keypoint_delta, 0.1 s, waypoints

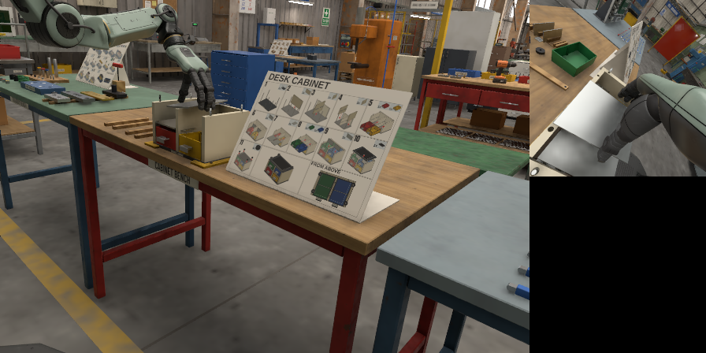R -198 218 1227, 1 100 -1, 74 -2 -67, 115, tips 19 -13 147, 27 125 149, 5 126 150, -16 126 145. Base. Camera 1233, 2 34 94, 100 -6 0

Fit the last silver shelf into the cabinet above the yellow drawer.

R485506494502501499499499496t501500501i500500500m500500499r500500500 B500500500
